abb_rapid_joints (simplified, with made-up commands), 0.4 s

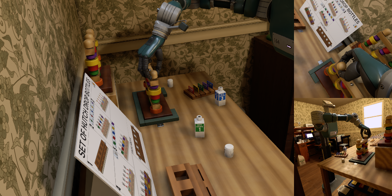R joints 101 38 -98 102 73 -59 45, 587 -29 180, 0 0 -100, 90 44 0, 24, tips 13 27 124, 24 66 125, 6 65 124, -10 42 56, -22 42 51. Torso joints 698. Base. Camera 711 920 572, -9 -89 -45, -98 15 -10
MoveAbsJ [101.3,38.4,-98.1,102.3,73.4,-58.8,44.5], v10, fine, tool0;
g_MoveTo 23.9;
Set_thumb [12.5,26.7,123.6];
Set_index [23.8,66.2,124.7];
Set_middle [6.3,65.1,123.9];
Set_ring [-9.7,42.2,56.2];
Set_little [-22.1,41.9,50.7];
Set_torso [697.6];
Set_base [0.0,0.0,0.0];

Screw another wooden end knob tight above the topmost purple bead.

MoveAbsJ [102.6,27.4,-98.9,100.5,63.7,-86.4,94.5], v150, fine, tool0;
g_MoveTo 9.4;
Set_thumb [16.9,44.0,118.5];
Set_index [22.6,57.3,122.6];
Set_middle [5.9,59.7,121.8];
Set_ring [-9.8,42.1,56.4];
Set_little [-21.8,42.0,50.5];
Set_base [0.0,0.1,0.0];
